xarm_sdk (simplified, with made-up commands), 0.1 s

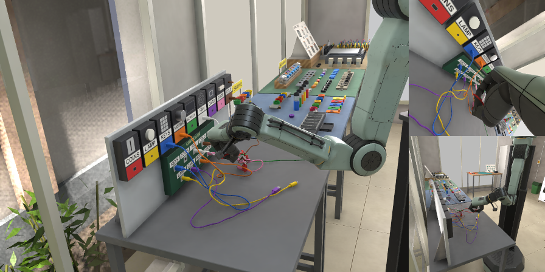R 462 -249 1050, -28 -34 -90, 30 -92 26, 0, tips 20 50 129, 26 61 131, 8 54 76, -13 52 68. Base. Camera 825 767 1550, -26 -89 -36, -95 31 -8
arm.set_servo_cartesian([461.7, -248.6, 1050.0, 164.0, 21.0, 12.3])
arm.set_gripper_position(0)
arm.move_thumb(19.9, 49.8, 128.7)
arm.move_index(25.5, 60.7, 130.6)
arm.move_middle(8.2, 54.3, 75.9)
arm.move_ring(-13.5, 51.9, 67.8)
base.move(0.0, 0.0, 0.0)

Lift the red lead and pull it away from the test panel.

arm.set_servo_cartesian([468.4, -239.4, 1048.3, 164.1, 20.8, 13.1])
arm.move_thumb(26.8, 73.7, 112.5)
arm.move_index(30.6, 38.9, 113.0)
arm.move_middle(8.2, 54.4, 76.3)
arm.move_ring(-13.5, 51.5, 67.8)
